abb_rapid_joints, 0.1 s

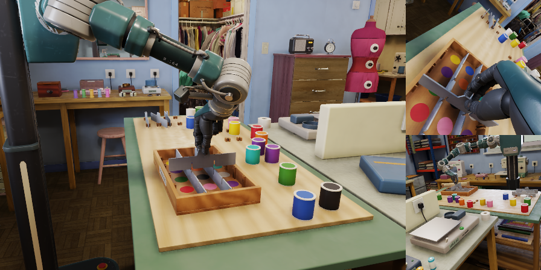R joints 28 88 -53 71 139 -81 -117, 354 -499 112, 2 11 -99, 8 99 11, 0, tips 15 41 124, 24 55 125, 6 54 125, -10 43 56, -22 42 51. Torso joints 829. Base. Camera 44 -1166 369, 40 87 -29, 91 -41 1
MoveAbsJ [28.1,87.6,-53.1,70.7,138.7,-81.0,-117.4], vmax, fine, tool0;
g_MoveTo 0.0;
Set_thumb [15.2,41.0,124.4];
Set_index [23.8,54.7,125.3];
Set_middle [6.0,54.0,125.4];
Set_ring [-10.0,43.4,55.6];
Set_little [-21.9,42.1,51.2];
Set_torso [828.7];
Set_base [0.0,0.0,0.0];

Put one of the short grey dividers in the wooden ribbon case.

MoveAbsJ [27.7,87.2,-53.3,70.2,138.7,-80.6,-117.9], vmax, fine, tool0;
g_MoveTo 0.6;
Set_thumb [16.1,53.5,119.9];
Set_index [22.5,49.9,123.6];
Set_middle [5.9,48.6,123.0];
Set_ring [-10.2,43.7,55.4];
Set_little [-21.3,41.6,51.6];
Set_base [0.0,-0.2,0.0];
